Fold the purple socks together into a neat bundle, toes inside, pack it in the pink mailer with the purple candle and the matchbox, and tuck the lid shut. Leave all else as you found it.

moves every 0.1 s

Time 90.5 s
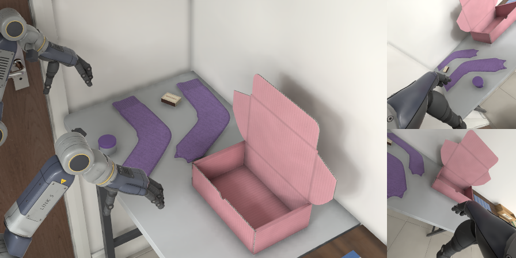C540 R471761498500600500593500537096t515488623i521606624m504606625r487607622l472604602e403766460 L421748595500600500407500464096t515512623i521394624m504394625r487393622l472396602e368764567

R499499499 L499499499
Lm500502500
Li498500500m500519499r500511501l500502501
R499500500 Li496500500m500544485r500542494l502524507
L499500500i495500500m501555462r502563467l506554496
Lm502540457r503550448l507560468
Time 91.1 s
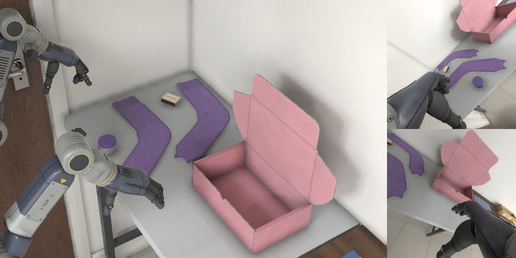C540 R471761498500600500593500537096t515488623i521606624m504606625r487607622l472604602e403766460 L421748595499600500407500464080t515512623i517394624m504440608r488439613l474425609e368764567

Li498500500m502517470l505537455
Ll501510465
Lm500501494l500500486
Lm500500495r500499495l500499494
Rm500498500
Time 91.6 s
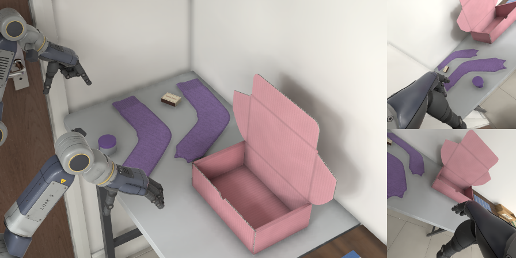C540 R471761498500600500593500537096t515488623i521606624m504606625r487607622l472604602e403766460 L421748595499600500407499464072t515512623i515394624m506457576r490461569l478461562e368764567

Ri498500500m500481499r500489501l500498501 Lr500500498
Ri496500500m500456485r500458494l502476507 Lr500500499
Ri495500500m502445462r502437467l506446496
Rm502460457r503450448l507440468
Ri498500500m502483470l505463455
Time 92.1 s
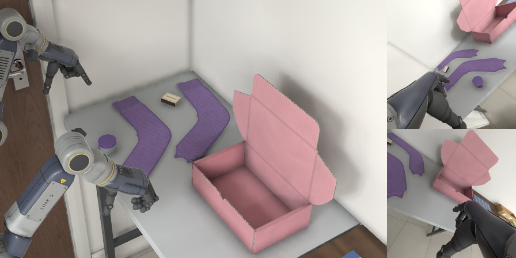C540 R471761498500600500593500537073t515488623i516604624m505547590r489542590l477549597e403766460 L421748595499600500407499464072t515512623i515394624m506457574r490460566l479461560e368764567

Rr501497480l501490465
Rm500499494l500500486
Rm500500495r500501495l500501494
B502498501
Rr500500498 B508492504
